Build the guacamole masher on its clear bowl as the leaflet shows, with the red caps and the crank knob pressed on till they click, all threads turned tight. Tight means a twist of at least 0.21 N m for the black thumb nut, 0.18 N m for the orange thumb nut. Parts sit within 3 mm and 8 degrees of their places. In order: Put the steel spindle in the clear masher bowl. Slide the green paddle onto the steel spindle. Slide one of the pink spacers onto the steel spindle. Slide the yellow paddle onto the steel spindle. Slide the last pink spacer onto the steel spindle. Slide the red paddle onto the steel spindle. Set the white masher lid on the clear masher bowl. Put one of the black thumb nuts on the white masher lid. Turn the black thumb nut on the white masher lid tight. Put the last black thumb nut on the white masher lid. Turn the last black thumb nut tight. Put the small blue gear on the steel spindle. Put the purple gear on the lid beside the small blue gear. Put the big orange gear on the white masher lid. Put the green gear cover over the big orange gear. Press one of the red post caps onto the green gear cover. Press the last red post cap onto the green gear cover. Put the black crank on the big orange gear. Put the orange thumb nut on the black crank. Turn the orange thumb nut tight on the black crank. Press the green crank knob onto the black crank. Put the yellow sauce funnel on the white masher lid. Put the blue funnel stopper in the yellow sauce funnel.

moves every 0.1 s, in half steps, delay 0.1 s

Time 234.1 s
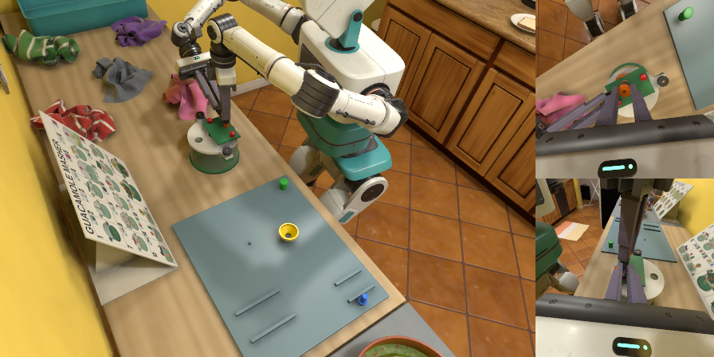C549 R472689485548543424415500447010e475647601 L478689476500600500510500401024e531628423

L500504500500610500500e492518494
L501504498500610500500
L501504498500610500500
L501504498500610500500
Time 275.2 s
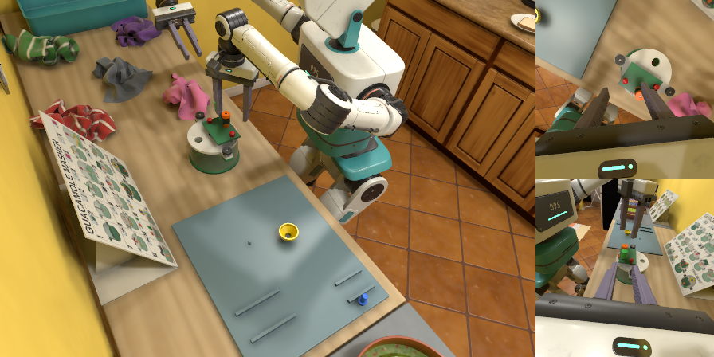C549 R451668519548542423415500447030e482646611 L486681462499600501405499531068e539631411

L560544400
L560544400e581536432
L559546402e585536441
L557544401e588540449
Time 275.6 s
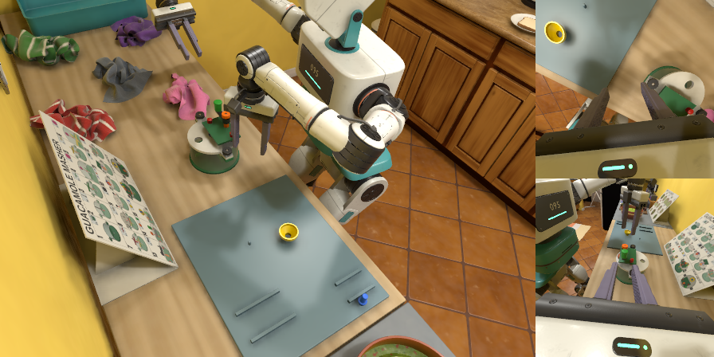C549 R451668519548542423415500447030e482646611 L499691440499600501405499531068e556640393

L559544402
L560544400
L560544400
L557546401
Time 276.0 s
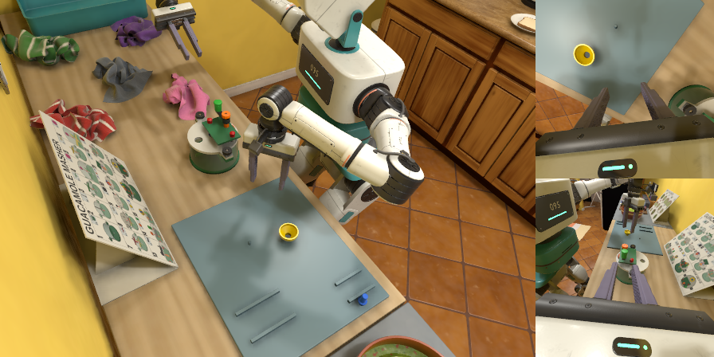C549 R451668519548542423415500447030e482646611 L511701418499600501405499531068e576650382

L555546405
L546544422498498499500
L533540445
L517524473
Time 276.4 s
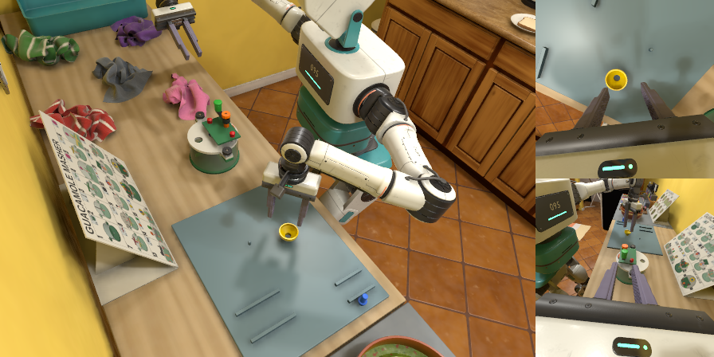C549 R451668519548543423415500447030e482646611 L523711398500600501405499531068e595660380

hold
hold
hold
hold
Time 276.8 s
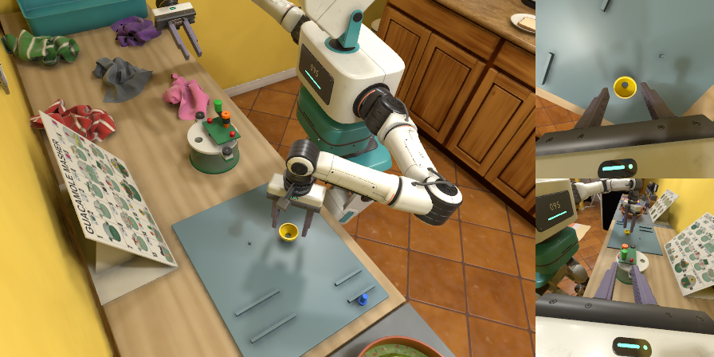C549 R451668519548543423415500447030e482646611 L525714394500600501405500530068e598661380

hold
L498518499
L497534501498500499460
L499528502500500500460
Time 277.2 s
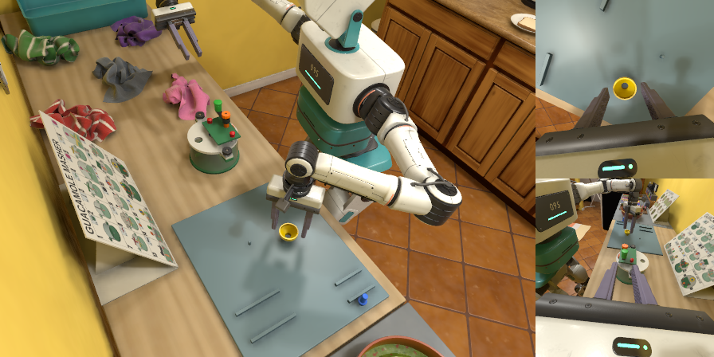C549 R451668519548543423415500447030e482646611 L525717394500600500405500530068e598662380

L500510500500500500460
hold
L500500500500500500460
L500500500500500500490
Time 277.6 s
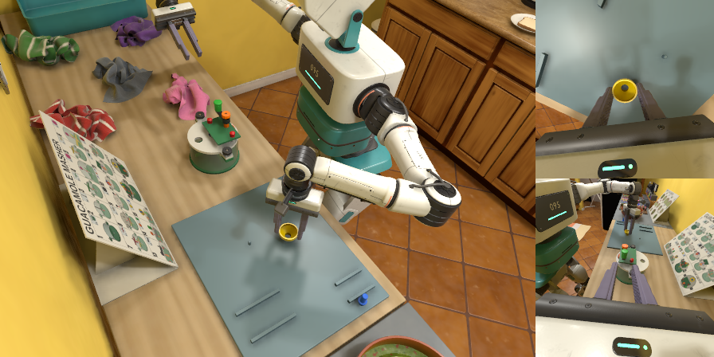C549 R451668519548543423415500447030e482646611 L525719394500600500405500530050e598663380

L500498500500500500490
L500498500500500500490
hold
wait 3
L498464504
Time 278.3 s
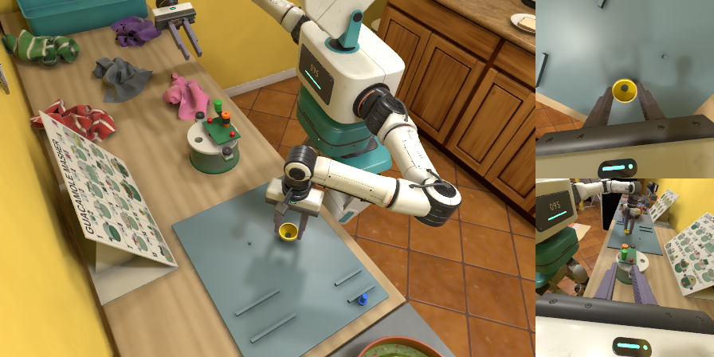C549 R451668519548543423415500447030e482646611 L525719394500600500405500530050e598662380

L491428509500502500500e481470501
L466420534500504500500e452458502
L441432560500506500500
L426452576500510500500
